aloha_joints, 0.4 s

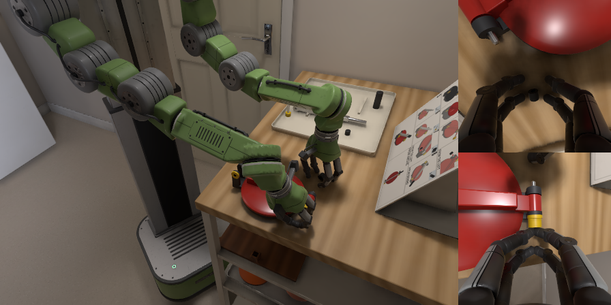R joints -27 38 27 15 43 -77 10, 616 165 31, 10 41 -90, 82 47 31, 0, tips 18 -5 146, 18 4 147, -18 4 146, -18 -6 146. L joints 16 -4 56 45 41 -120 28, 519 317 16, 0 -1 -100, -100 -6 0, 31, tips 18 23 147, 18 -24 146, -18 -24 146, -18 24 146. Torso joints 804. Base. Camera 968 -202 671, -68 35 -64, 51 86 -7
[0.272, -0.065, 0.970, 0.790, 0.723, -2.087, 0.497, 0.24, 0.018, 0.023, 0.147, 0.018, -0.024, 0.146, -0.018, -0.024, 0.146, -0.018, 0.024, 0.146, -0.470, 0.672, 0.478, 0.268, 0.743, -1.350, 0.173, 0.00, 0.018, -0.005, 0.146, 0.018, 0.004, 0.147, -0.018, 0.004, 0.146, -0.018, -0.006, 0.146, 0.804, 0.000, 0.000, 0.000]

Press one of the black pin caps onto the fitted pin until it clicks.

[0.318, -0.041, 0.967, 0.759, 0.691, -2.072, 0.595, 0.23, 0.018, 0.023, 0.146, 0.018, -0.023, 0.147, -0.018, -0.022, 0.146, -0.018, 0.022, 0.146, -0.470, 0.671, 0.478, 0.269, 0.743, -1.350, 0.173, 0.00, 0.018, 0.014, 0.135, 0.018, -0.024, 0.129, -0.018, -0.024, 0.129, -0.018, 0.021, 0.129, 0.804, 0.000, 0.000, 0.000]
